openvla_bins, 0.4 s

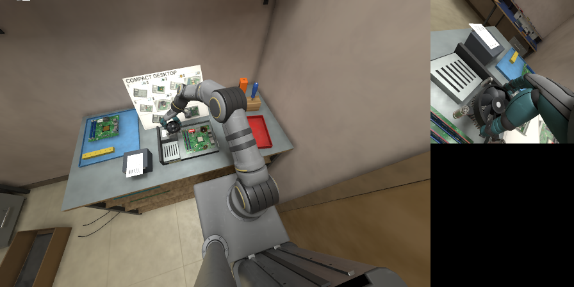R -231 -97 783, 0 51 86, -97 22 -13, 70, tips 13 -1 105, 18 82 106, 3 80 105. Base. Camera 744, 0 -50 -86

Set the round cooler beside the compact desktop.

109 131 138 128 128 128 173 127 127 128 128 128 128 128 128 128 128 128 128
